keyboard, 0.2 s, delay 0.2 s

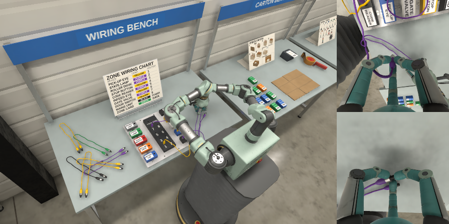R 381 1302 1122, 0 100 0, 99 0 14, 12, tips 0 -16 132, 10 6 130, -13 8 132. L 315 1141 954, -1 100 0, -79 -1 61, 9, tips 0 11 146, 11 -7 146, -11 -6 147. Base. Camera 1332, 7 77 63, 100 -9 0

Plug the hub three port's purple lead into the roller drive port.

R> r1 x12 middle 0 -1 -1 L> x9
